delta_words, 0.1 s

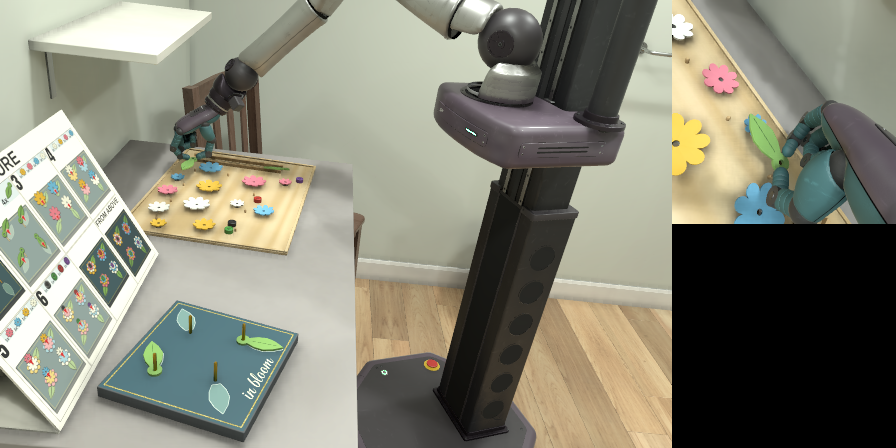R -282 572 1304, 0 100 0, -95 0 -32, 6, tips 18 31 107, 18 60 109, 6 45 63, -10 43 56, -22 42 51. Base. Camera 1429, 5 48 88, 99 -11 0

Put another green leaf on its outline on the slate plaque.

R right 18 up 6 near 72 ccw 3 close 6t500503498i501495497m500500500r500500501l500500501 B500500500
